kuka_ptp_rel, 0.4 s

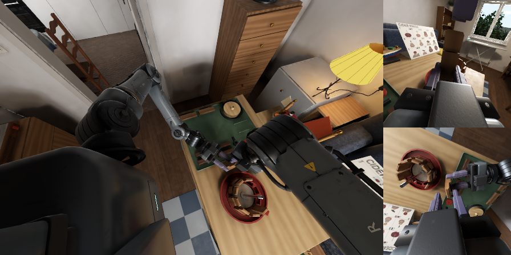R joints 117 -5 -106 99 -67 23 -17, 378 92 330, 0 0 -100, -52 85 0, 30. L joints 36 66 -100 119 33 16 43, 375 104 217, 53 -85 -2, -85 -53 0, 33. Torso joints 772. Base. Camera 180 59 824, 14 42 -90, 95 -32 0

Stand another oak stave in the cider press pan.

L: PTP_REL {A1 0.10, A2 -0.34, A3 0.09, A4 -0.09, A5 -0.29, A6 0.11, A7 -0.21}
L: GRIP(0.0)
